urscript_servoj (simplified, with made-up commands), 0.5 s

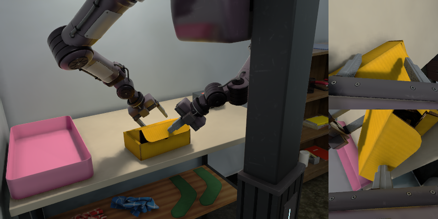R joints 15 37 -106 109 55 -36 -69, 271 -1 107, 65 38 -66, -52 -41 -75, 0. L joints 50 23 -89 73 -43 2 -88, 423 -53 83, -8 -59 -80, -57 -63 53, 92. Torso joints 932. Base. Camera -373 616 500, 70 -63 -33, -68 -73 -5
right: servoj([0.2563, 0.6392, -1.8500, 1.8958, 0.9680, -0.6348, -1.2110])
right: rq_move(255)
left: servoj([0.8796, 0.3957, -1.5590, 1.2815, -0.7419, 0.0265, -1.5390])
left: rq_move(43)
set_torso([0.932])
set_base([0.000, 0.000, 0.0000])

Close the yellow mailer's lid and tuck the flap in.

right: servoj([0.3109, 0.6177, -1.8922, 1.8209, 0.9298, -0.6329, -1.3143])
right: rq_move(252)
left: servoj([0.8793, 0.3958, -1.5589, 1.2807, -0.7423, 0.0273, -1.5382])
set_base([0.000, 0.000, -0.0001])
